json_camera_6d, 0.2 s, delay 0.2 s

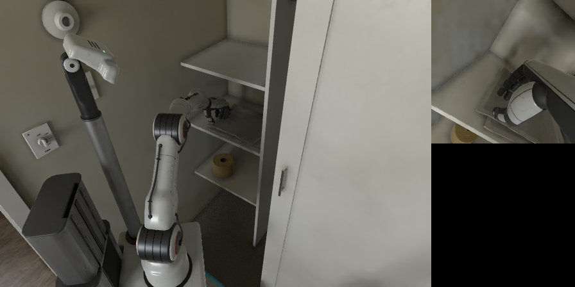R 0 -143 1575, 13 62 77, 55 -69 47, 31, tips 22 38 177, 30 90 178, 6 90 178, -18 91 173, -39 94 155. Camera 1798, -4 -77 -64
{"arm": {"position": [0.000, -0.143, 1.575], "rotation": [-0.824, -0.363, 0.434, 0.551, -0.692, 0.467], "gripper": 0.031, "thumb": [0.022, 0.038, 0.177], "index": [0.030, 0.090, 0.178], "middle": [0.006, 0.090, 0.178], "ring": [-0.018, 0.091, 0.173], "little": [-0.039, 0.094, 0.155]}}

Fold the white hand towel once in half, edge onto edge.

{"arm": {"position": [0.070, -0.118, 1.532], "rotation": [-0.768, -0.384, 0.512, 0.635, -0.562, 0.530], "gripper": 0.026, "thumb": [0.022, 0.043, 0.177], "index": [0.031, 0.091, 0.178], "middle": [0.006, 0.090, 0.178], "ring": [-0.018, 0.091, 0.172], "little": [-0.039, 0.094, 0.155]}}
